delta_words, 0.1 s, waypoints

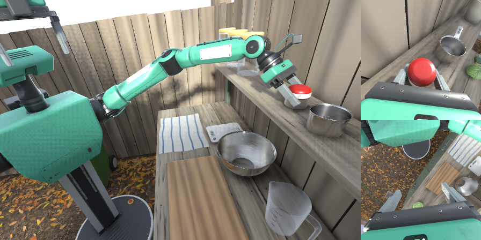R -348 44 428, 0 100 0, 64 0 77, 110. L 338 256 471, 48 66 -58, -77 0 -64, 61. Camera 688, -6 53 84, 99 11 0

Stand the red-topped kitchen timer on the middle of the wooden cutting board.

R right 1 down 1 tipaway 0 L up 3 tipaway 0 close 2
